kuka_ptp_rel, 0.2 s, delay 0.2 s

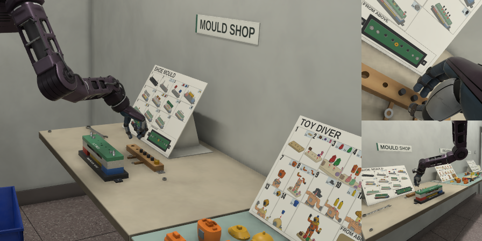R joints -1 35 -25 98 -1 -61 62, 423 -267 86, 0 0 -100, 89 -45 0, 16, tips 13 25 104, 20 54 105, 5 54 105, -8 34 55, -18 33 49. Torso joints 853. Base. Camera -592 -1534 594, 67 69 -27, 72 -69 4

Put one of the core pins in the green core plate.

PTP_REL {A1 2.14, A2 -0.61, A3 -1.64, A4 -3.50, A5 -0.65, A6 1.05, A7 1.12}
GRIP(21.1)
